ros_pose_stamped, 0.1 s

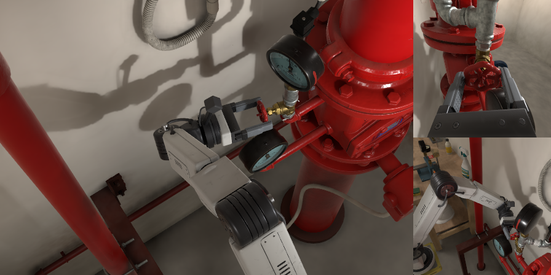R 510 -179 1182, -26 -97 0, -95 25 20, 52. Camera 71 183 2429, 34 -18 -92, -54 -84 -3
pose: {position: {x: 0.5105, y: -0.1786, z: 1.1820}, orientation: {x: 0.486, y: -0.514, z: 0.370, w: 0.602}}
gripper: {position: 0.0518}

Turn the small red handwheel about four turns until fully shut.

pose: {position: {x: 0.5105, y: -0.1786, z: 1.1829}, orientation: {x: 0.424, y: -0.566, z: 0.438, w: 0.556}}
gripper: {position: 0.0418}
